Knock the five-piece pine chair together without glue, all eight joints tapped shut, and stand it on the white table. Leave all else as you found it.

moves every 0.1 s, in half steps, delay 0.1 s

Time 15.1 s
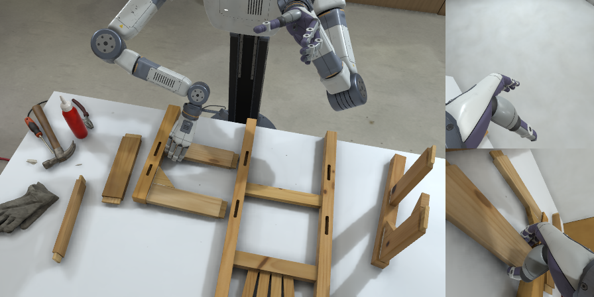C556 R465766427468595506479499402064t515509624i521588626m504588626r488588622l472584609e411693476 L531619399431485430428521566096t515512623i521394624m504394625r487393622l472396602e594698433

R500494500t500484499i500514500m500513500r500512500l501508498
R508472500t500489499i500507499m500507499r500506500l500506498e500482488
R510450496498502498500t500498500i500498499m500498499r500498499l500506498e499460478
R478442489492510492500t500503501i500494500m500495500e474452501
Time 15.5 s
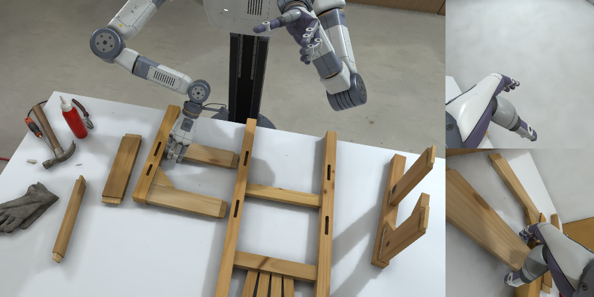C556 R466762427468595505479498402089t515495624i521599625m504599625r488599622l473590609e411692476 L531619399431485430428521566096t515512623i521394624m504394625r487393622l472396602e594698433

R436446486487518485500t500503501i500496500m500496500
R407456483483522479500r500499500
R395464478481524477500t500501500
R391468476481526477500
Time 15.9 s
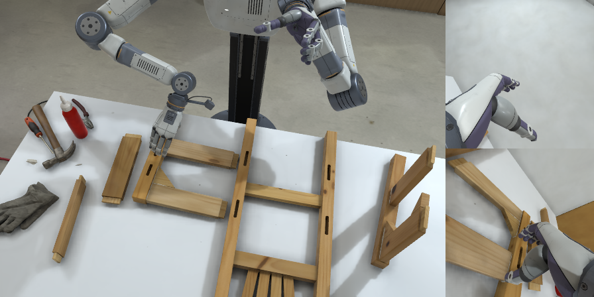C556 R452752423480598498466491406081t515499624i521594625m504595625r488595621l473595607e401683482 L531619399430485430428521567096t515512623i521394624m504394625r487393622l472396602e594698433

R391470474481526477500
R393474472483526477500
R397478472483526477500
R401480468483528479500
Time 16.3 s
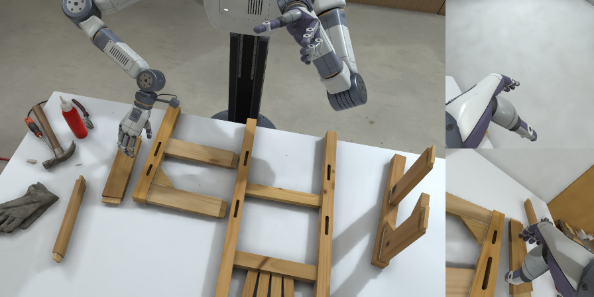C556 R430746417495599488447487416080t515499624i521594625m504594625r488595621l473595607e390676498 L531619399430485430428521566096t515512623i521394624m504394625r487393622l472396602e594698433

R405482466483530481500
R409482465483530481500
R411486463485530481500
R418490457485530483500
